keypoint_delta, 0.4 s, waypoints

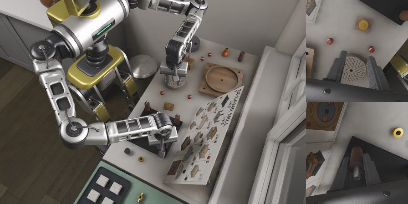R 7 950 381, 0 100 0, -98 0 -17, 23. L 62 881 663, 0 100 0, -98 0 21, 38. Base. Camera 1033, -3 85 53, 100 3 0

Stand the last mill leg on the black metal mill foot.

R500515500490501498511501502 B500500500
